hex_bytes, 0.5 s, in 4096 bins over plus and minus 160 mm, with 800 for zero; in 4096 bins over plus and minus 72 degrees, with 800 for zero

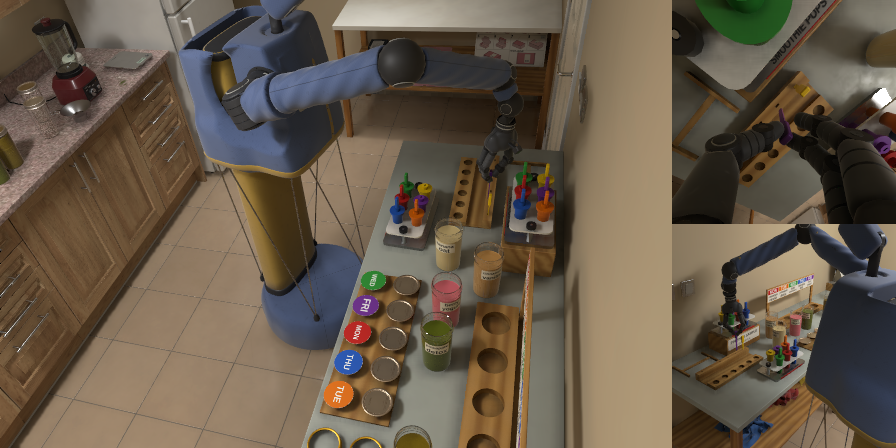R 392 1221 1509, -13 99 0, -90 -12 -41, 6, tips 0 -11 176, 15 22 178, -15 11 178. Base. Camera 1397, -8 68 73, 99 11 0

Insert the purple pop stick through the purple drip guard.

606CC569F80E7FC820FFF800800800800800800800800800800800800
